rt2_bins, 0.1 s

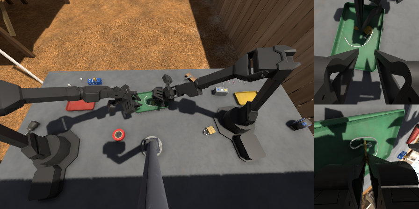R 269 -44 884, 28 62 -73, -4 77 63, 1. L 236 34 927, 12 -56 -82, -99 -15 -4, 30. Camera -96 -10 1509, 46 -7 -88, -16 -99 0

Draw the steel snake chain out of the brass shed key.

0 127 127 128 134 131 129 255 129 125 127 128 128 128 139
